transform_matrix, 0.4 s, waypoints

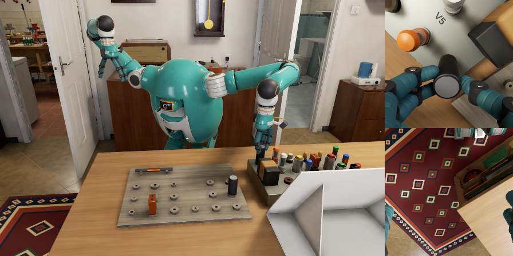R 300 -219 314, 0 0 -100, 0 100 0, 126, tips 0 -75 146, 12 74 147, -12 74 147. L 318 513 122, -2 0 -100, 98 -20 -2, 22, tips 0 19 144, 12 -19 146, -12 -20 146. Base. Camera 1225 681 610, -81 -41 -41, -46 89 0
right matrix: -1.000 0.001 0.001 0.300 0.001 1.000 0.001 -0.219 -0.001 0.001 -1.000 0.314; gripper: 0.126; thumb: 0.000 -0.075 0.146; index: 0.012 0.074 0.147; middle: -0.012 0.074 0.147
left matrix: 0.197 0.980 -0.018 0.318 0.980 -0.197 0.000 0.513 -0.003 -0.018 -1.000 0.122; gripper: 0.022; thumb: 0.000 0.019 0.144; index: 0.012 -0.019 0.146; middle: -0.012 -0.020 0.146
base: 0.000 0.000 0.000

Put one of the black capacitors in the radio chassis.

right matrix: -1.000 0.001 0.001 0.301 0.001 1.000 0.000 -0.218 -0.001 0.000 -1.000 0.314
left matrix: 0.197 0.980 -0.015 0.318 0.980 -0.197 0.002 0.513 -0.001 -0.016 -1.000 0.108; gripper: 0.007; thumb: 0.000 -0.003 0.135; index: 0.012 0.000 0.139; middle: -0.012 0.000 0.139
